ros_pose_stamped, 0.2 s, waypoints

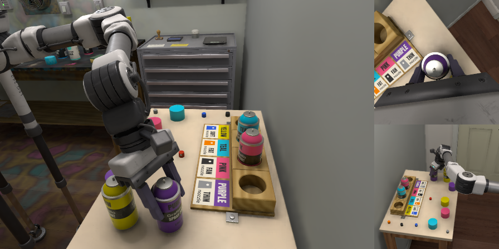R 730 -439 913, 30 -24 -92, -63 -78 0, 51. Camera 766 -722 1248, 3 85 -52, 100 -6 -6
pose: {position: {x: 0.7299, y: -0.4392, z: 0.9134}, orientation: {x: 0.924, y: -0.329, z: 0.184, w: 0.064}}
gripper: {position: 0.0513}

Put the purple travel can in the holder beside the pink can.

pose: {position: {x: 0.7299, y: -0.4392, z: 0.9184}, orientation: {x: 0.924, y: -0.329, z: 0.184, w: 0.064}}
gripper: {position: 0.0414}
